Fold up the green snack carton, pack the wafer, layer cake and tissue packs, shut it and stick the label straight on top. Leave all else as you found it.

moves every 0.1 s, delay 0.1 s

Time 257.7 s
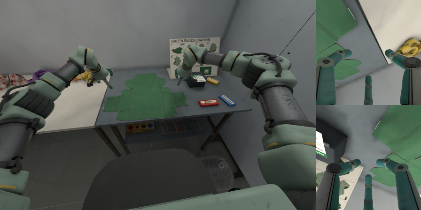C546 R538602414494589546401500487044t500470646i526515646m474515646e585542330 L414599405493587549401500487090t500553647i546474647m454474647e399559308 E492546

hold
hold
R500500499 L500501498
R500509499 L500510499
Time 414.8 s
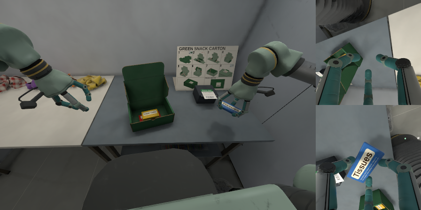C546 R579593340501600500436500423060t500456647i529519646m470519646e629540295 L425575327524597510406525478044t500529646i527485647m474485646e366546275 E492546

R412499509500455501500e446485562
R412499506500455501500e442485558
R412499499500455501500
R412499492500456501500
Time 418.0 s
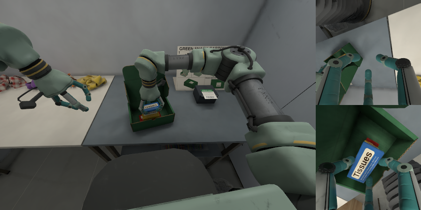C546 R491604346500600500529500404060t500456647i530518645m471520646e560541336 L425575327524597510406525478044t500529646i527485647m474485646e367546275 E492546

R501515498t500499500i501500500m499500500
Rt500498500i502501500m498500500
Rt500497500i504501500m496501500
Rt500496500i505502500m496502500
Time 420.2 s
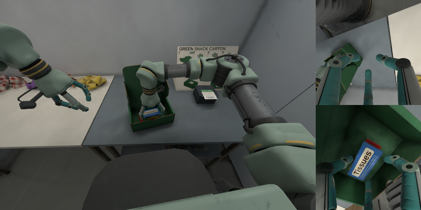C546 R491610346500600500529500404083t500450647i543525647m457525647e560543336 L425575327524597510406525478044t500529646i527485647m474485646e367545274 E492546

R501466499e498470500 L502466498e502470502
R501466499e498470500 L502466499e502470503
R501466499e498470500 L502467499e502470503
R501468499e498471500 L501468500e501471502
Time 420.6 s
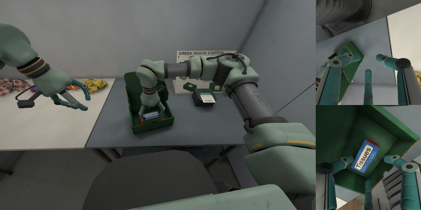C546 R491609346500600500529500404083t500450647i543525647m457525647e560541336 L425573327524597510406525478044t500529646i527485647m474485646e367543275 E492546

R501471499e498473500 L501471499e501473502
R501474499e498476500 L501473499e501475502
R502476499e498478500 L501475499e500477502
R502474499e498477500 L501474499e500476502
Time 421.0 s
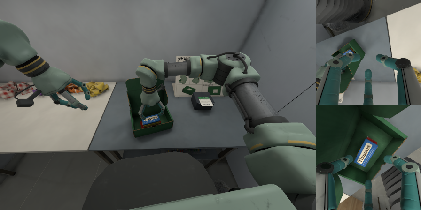C546 R491608346500600500529500404083t500450647i543525647m457525647e560541336 L425572327524597510406525478044t500529646i527485647m474485646e367543275 E492546

R502472499e498475500 L501472499e500474502
R501471499e498473500 L502471499e501472502
R501473499e498475500 L502472499e501474502
R501478499e498479501 L501478499e500478501
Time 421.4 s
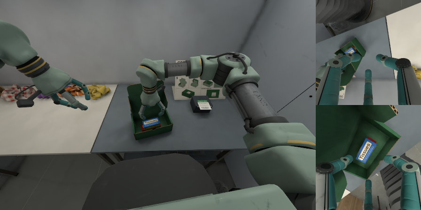C546 R491608346500600500529500404083t500450647i543525647m457525647e561541336 L425573327524597510406525478044t500529646i527485647m474485646e367543274 E492546

R501485499e498486501 L501485499e500484501
hold
R501497499
hold
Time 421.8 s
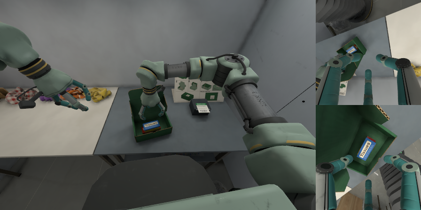C546 R491610346500600500529500404083t500450647i543525647m457525647e560544336 L425575327524597510406525478044t500529646i527485647m474485646e366546274 E492546

hold
hold
hold
R506480499499500506500t500508500i494496500m506496500
R512462500499500513500t500512500i490494500m510494500 L503500498501502501500t500503500i501499500m498499500
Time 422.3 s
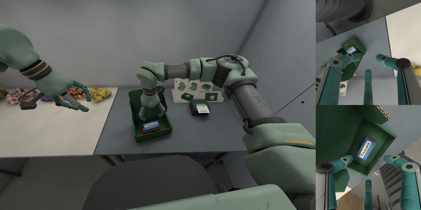C546 R491611346499600500529500404083t500450647i543525647m457525647e561544336 L425575327524597510406525478044t500529646i527485647m474485646e367546274 E492546

R519439502498500522500t500512500i490494500m510494500 L512511495504511505500
R525427505497501527500t500513500i490494500m510494500 L524524491508523509500
R531421513497501531500t500503499i497498499m503498499 L537539487512536514500
R533424524496501531500t500512497i485492496m515492496 L544549484515545517500
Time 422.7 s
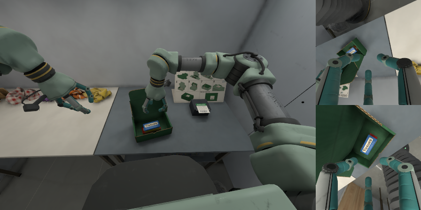C546 R495594347478598498528504404054t500466647i531518647m469518647e580541332 L428579326520597512403521492048t500532646i528484647m473484646e368547276 E492546

R523439541497500526500t500503500i496498500m504498500 L548555482517550519500
R510458555498500520500i498499501m502499501 L548557484517552520500
R497481555499500512500t500506498i493496498m507496498 L549558493517553520500
R491500546t500499500i501500501m499500501 L549559503517553520500
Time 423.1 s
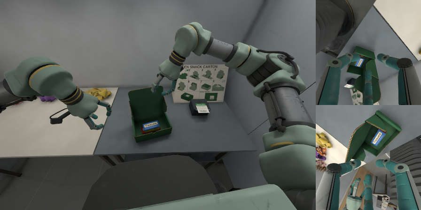C546 R500575359453588495526508404043t500470646i525515646m475515646e587541330 L442596322508597521410498544048t500532646i528484647m473484646e373552286 E492546

R491516529 L552562510518553520500
R495525515 L556562510517551519500
R499529506 L560554501514540515500
R500527503 L563542492509527510500
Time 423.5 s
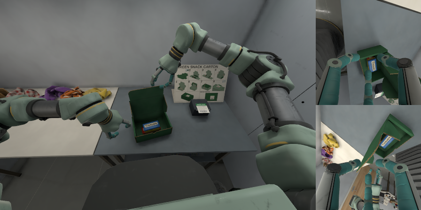C546 R498580369450586494526509404043t500470646i525515647m475515647e584545331 L458616325503593536450471582048t500532646i528484647m473484646e389559301 E492546

R501520501 L564530491e567512542
Rt500503500i496498500m504498500 L563525495e568505538
Rt500504500i495497500m505497500 L561526506e569501532
Rt500504500 L557531513e563503525
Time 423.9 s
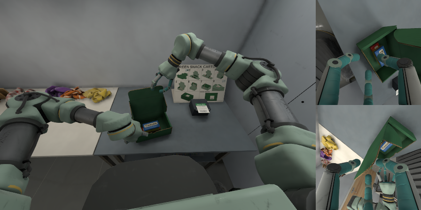C546 R498586370450586495526509404040t500471646i524514647m476514647e583548332 L477626323504591540467463587048t500532646i528484647m473484646e410561313 E492546

Rt500504501i495497500m505497500 L543538513e550508516
Rt500504501i495497500m505497500 L525541508
Rt500505500i495497500m505497500 L511535500
R498498498t500506500i495497500m505497500 L503525494e507513500
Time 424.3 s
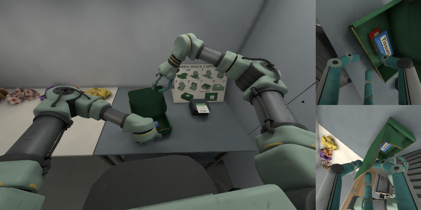C546 R498586370450586495526509404028t500477647i518510647m482510647e583548331 L490638327504592540467463587048t500532646i528484647m473484646e422565317 E492546

Rt500506500i495497500m505497500 L501513493
Rt500506500i495497500m505497500
Rt500506500i495497500m505497500
Rt500506500i495497500m505497500
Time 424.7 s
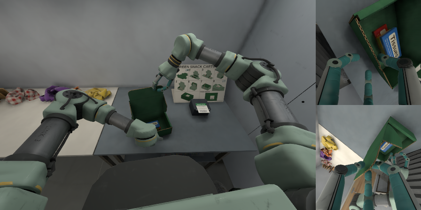C546 R498586370450586495526509404014t500484647i513507647m487507647e583548332 L491643326504591540467463587048t500532646i528484647m473484646e425566318 E492546

Rt500506500i495497500m505497500
Rt500506499i494497499m506497499
Rt500501499i494497499m504498499
Rt500510494i488492492m512492492
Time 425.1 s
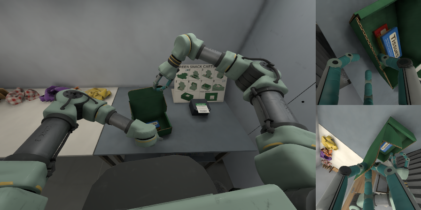C546 R498586370450586495526509404004t500489648i508505648m492505648e583548331 L491643326504591540467463587048t500532646i528484647m473484646e424566318 E492546

Rt500520488i478486482m523486482
Rt500527482i471482472m530482472
R499498498i472483474
R498498498i472483473
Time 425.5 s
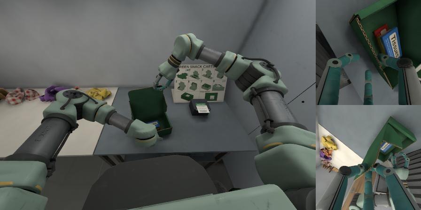C546 R498586370450586495526509404000t500491646i505504646m495504646e583548331 L491643326504591540467463587048t500532646i528484647m473484646e424566318 E492546

hold
R498498498t500525484
hold
hold
R502500491512501504500
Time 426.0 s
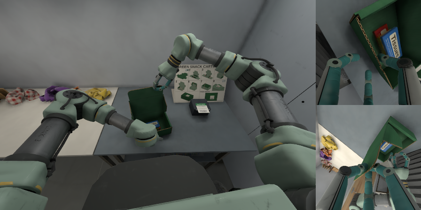C546 R497586370450586495526509404000t500491646i505504646m495504646e583548332 L491643326504591540467463587048t500532646i528484647m473484646e424566318 E492546

R505502483524502507500
R508505476535502511500
R509508473541501513500t500525483
R508511475543500514500
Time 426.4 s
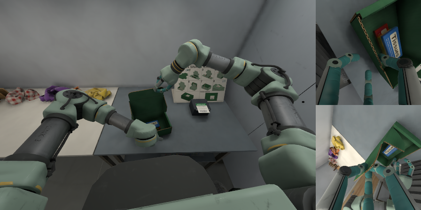C546 R499587366443579520522539410000t500490646i504504645m494504646e596553326 L491643326504591540466463587048t500533646i528484647m473484646e424566318 E492546

R506515477544500514500i473482474 L500499499
R503515482538500512500 Lt500498500
R502513487528500509500
R501509493518500506500
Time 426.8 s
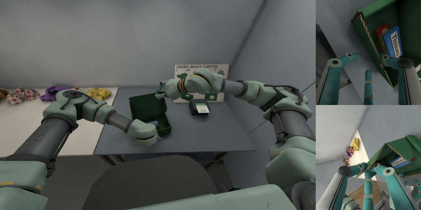C546 R500590361433556549515574435000t500489647i504504645m494503646e608566318 L491643326504591540466463587049t500533647i528484647m473484646e424566318 E492546

R500507496513500504500 Lt500498500
R499507497510500503500
R499507497510500503500e501526491 Lt500498500
R499506497510500503500e499535489
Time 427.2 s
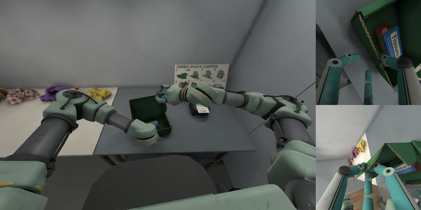C546 R501591360431547555512582445000t500489646i504504645m494503646e610572315 L491643326504591540466463587048t500532647i528484647m473484646e424566318 E492546

R497506496510500503500e494549486
R493504496510499503500e483571480
R496505497510500503500e472592469
R498506497511500504500m529483474e456611455
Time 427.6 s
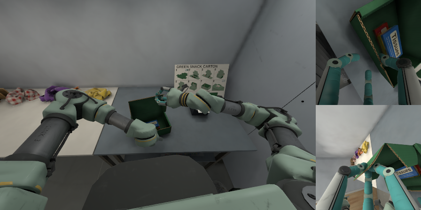C546 R499592358429539558510588453000t500489647i504504645m494503646e606589309 L491643326504591540467463587048t500532647i528484647m473484646e424566318 E492546

R504509498513501505500e440619439
R505511497514502505500e428611431
R506512498515503505500e430590431
R505513499515503504500e445564438
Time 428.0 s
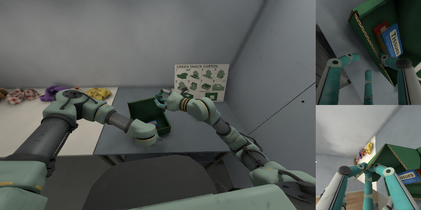C546 R500594358427527563506594466000t500489647i504504645m494503646e589622292 L491643326504591540466463587048t500532647i528484647m473484646e424566318 E492546

R504513499516502504500e461543446
R503514498516503503500e474531452
R504516494518504499500e484524454
R503520491521507496500e483523450
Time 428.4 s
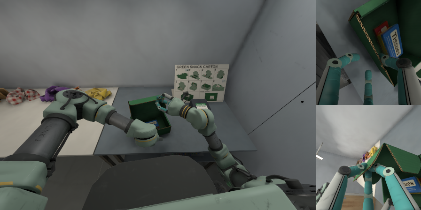C546 R501597357427514567502598482000t500490646i504504645m494503646e579634277 L491643326504591540467463587048t500532647i528484647m473484646e424566318 E492546

R501525493526511496500e469526437 Lt500498499
R498529497530515499500e454526429
R497532503530518502500e447521432
R496531506529519505500e455513448
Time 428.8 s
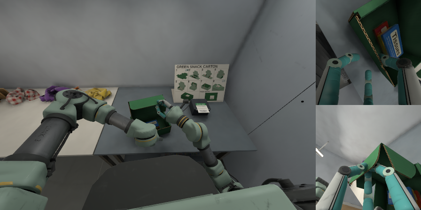C546 R501604356436494577503599511000t500490646i504503645m494502645e569641258 L491643326504591540467463587048t500532646i528484647m473484646e424566318 E492546

R495530510526518507500e473506474
R496527512522517508500e491501497
R499521511515513506500e500500507
R502512506506507503500
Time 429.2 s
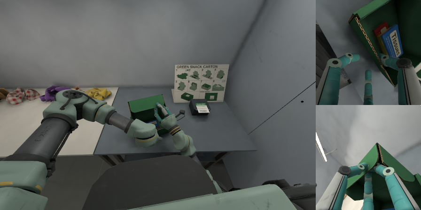C546 R500610360451468581499593536000t500490646i504504645m495503645e564642252 L491643327504591540466463587048t500532646i528484647m473484646e425566318 E492546

R503501498495499498500
R504491492486493494500
R505484488480489492500e478502488 Lt500498500
R506480488476486492500t500525484
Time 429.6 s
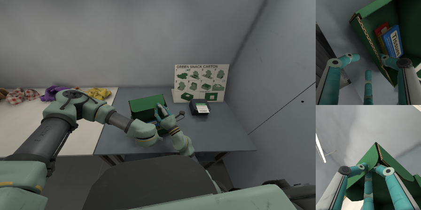C546 R501609358447476581501596529000t500491646i504504645m495503645e561643250 L491643326504591540467463587048t500532647i528484647m473484646e424566318 E492546

R506476490472484493500
R506474494469484495500
R505478496474487497500
R503485497
